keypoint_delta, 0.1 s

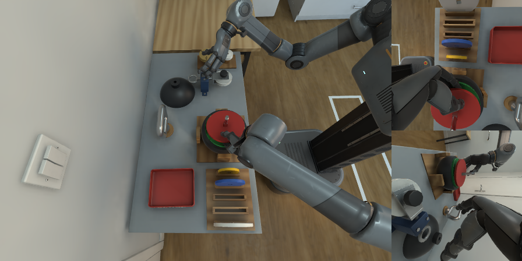R 16 606 575, -74 67 -2, 3 0 -100, 96, tips 17 -13 122, 29 106 123, 6 107 125, -18 107 121. L 82 635 259, -54 57 62, -39 -82 42, 22, tips 17 -29 124, 25 -67 125, 6 -68 125, -15 -70 121. Camera 774, -3 91 42, 100 4 0

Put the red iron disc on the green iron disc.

R500500500 L502495496502504497499497501t500500500i500504499m500504499r501507498
